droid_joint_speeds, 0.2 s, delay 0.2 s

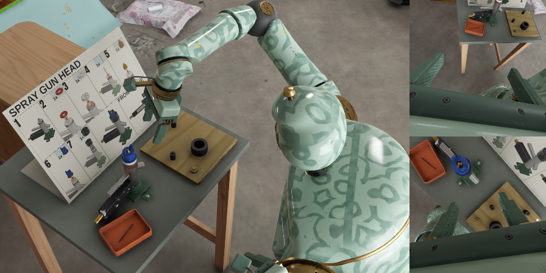R joints 142 36 -102 104 -100 93 0, 556 -123 202, 26 14 -95, 61 -79 5, 68. L joints 78 80 31 142 -88 127 -4, 276 272 317, 61 -45 -65, -60 -80 -1, 110. Torso joints 157. Base. Camera 213 651 1125, 17 -64 -75, -96 -27 1

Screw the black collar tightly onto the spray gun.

[0.15, 0.42, -0.28, 0.38, 0.12, 0.06, -0.83, 0.38, 0.00, 0.00, 0.00, 0.00, 0.00, 0.00, 0.00, 0.00, 0.000, 0.000, 0.000, 0.00]
